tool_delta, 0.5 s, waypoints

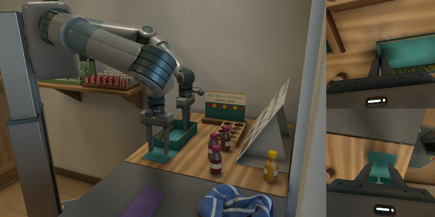R -39 529 1034, 0 100 0, -89 0 45, 61. L 97 542 1297, 0 100 0, -45 0 -89, 9. Base. Camera 561, -1 32 95, 100 4 0

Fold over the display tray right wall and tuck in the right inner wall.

R525500521500500500567 L500499501500500500491 B500500500
